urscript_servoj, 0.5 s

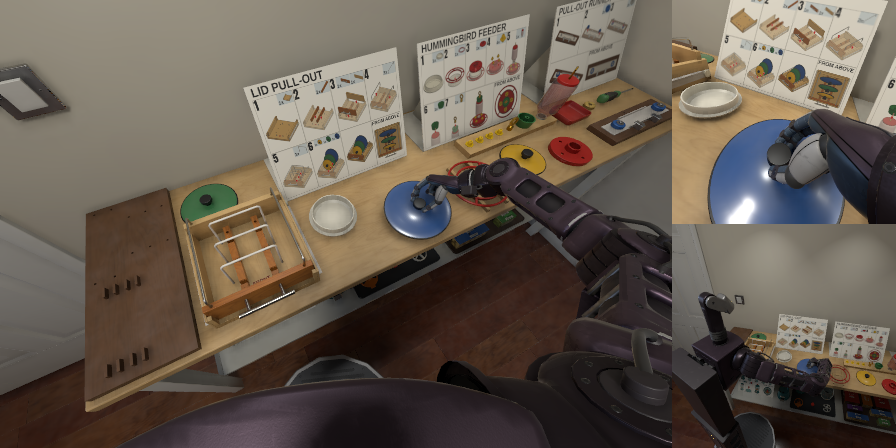R joints 46 55 -63 67 118 -46 -28, 521 -267 55, -18 46 -87, 93 36 0, 23, tips 11 20 104, 20 57 105, 5 55 105, -9 36 47, -18 35 43. Torso joints 775. Base. Head -5 58. Camera 121 -10 622, 53 -5 -85, -9 -100 0
servoj([0.7991, 0.9650, -1.0972, 1.1675, 2.0615, -0.7978, -0.4920])
rq_move(181)
set_thumb([0.011, 0.020, 0.104])
set_index([0.020, 0.057, 0.105])
set_middle([0.005, 0.055, 0.105])
set_ring([-0.009, 0.036, 0.047])
set_little([-0.018, 0.035, 0.043])
set_torso([0.775])
set_base([0.000, 0.000, 0.0000])
set_head([-0.0926, 1.0056])

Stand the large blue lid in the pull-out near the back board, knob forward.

servoj([1.0239, 1.1282, -1.1313, 1.5116, 1.9153, -0.8832, -0.1507])
rq_move(232)
set_thumb([0.016, 0.049, 0.094])
set_index([0.018, 0.041, 0.100])
set_middle([0.005, 0.044, 0.100])
set_little([-0.018, 0.034, 0.044])
set_base([0.000, 0.000, -0.0005])
set_head([-0.0956, 1.0058])
